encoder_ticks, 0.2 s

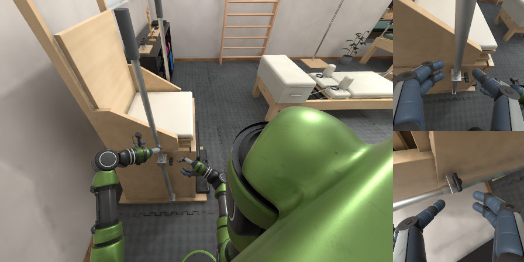R joints 48 -14 92 114 -68 74, 486 -363 713, 88 27 -39, -40 -1 -92, 50, tips 0 -33 145, 12 34 147, -12 33 146. L joints -34 28 92 54 -83 62, 570 -259 907, 49 -64 -58, -79 -61 0, 50, tips 0 34 145, 12 -33 147, -12 -33 146. Torso joints 476. Camera 88 -60 1484, 48 -51 -71, -73 -69 0
2600,1888,3092,3351,1280,2891,50,0,-33,145,12,34,147,-12,33,146,1662,2362,3094,2667,1098,2759,50,0,34,145,12,-33,147,-12,-33,146,476

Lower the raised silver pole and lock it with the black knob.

2617,1878,3105,3343,1264,2902,50,0,-33,145,12,33,146,-12,33,146,1665,2355,3114,2668,1087,2769,50,0,34,145,12,-33,147,-12,-32,146,476
